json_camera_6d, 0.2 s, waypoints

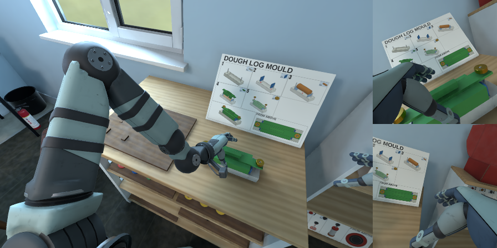R 400 113 412, -27 16 95, 74 -60 32, 81, tips 13 -10 103, 18 89 104, 3 89 106, -11 90 102. L 150 99 577, 58 50 64, -38 87 -33, 81, tips 13 10 103, 18 -90 104, 3 -90 105, -11 -90 102. Base. Head 24 47. Camera 1401, 0 -68 -73
{"right": {"position": [0.400, 0.113, 0.412], "rotation": [-0.620, -0.783, -0.043, 0.735, -0.600, 0.316], "gripper": 0.081, "thumb": [0.013, -0.010, 0.103], "index": [0.018, 0.089, 0.104], "middle": [0.003, 0.089, 0.106], "ring": [-0.011, 0.090, 0.102]}, "left": {"position": [0.150, 0.099, 0.577], "rotation": [0.719, 0.049, -0.693, -0.376, 0.866, -0.329], "gripper": 0.081, "thumb": [0.013, 0.010, 0.103], "index": [0.018, -0.090, 0.104], "middle": [0.003, -0.090, 0.105], "ring": [-0.011, -0.090, 0.102]}, "base": [0.000, 0.000, 0.000], "head": [0.427, 0.819]}

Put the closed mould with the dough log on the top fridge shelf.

{"right": {"position": [0.399, 0.113, 0.412], "rotation": [-0.620, -0.783, -0.043, 0.735, -0.600, 0.316], "gripper": 0.080, "thumb": [0.013, -0.010, 0.104], "index": [0.018, 0.089, 0.105], "middle": [0.003, 0.089, 0.105], "ring": [-0.011, 0.090, 0.102]}, "left": {"position": [0.160, 0.112, 0.598], "rotation": [0.726, 0.048, -0.686, -0.372, 0.866, -0.334], "gripper": 0.081, "thumb": [0.013, 0.010, 0.103], "index": [0.018, -0.090, 0.104], "middle": [0.003, -0.090, 0.105], "ring": [-0.011, -0.090, 0.102]}, "base": [0.001, -0.001, 0.000], "head": [0.421, 0.823]}
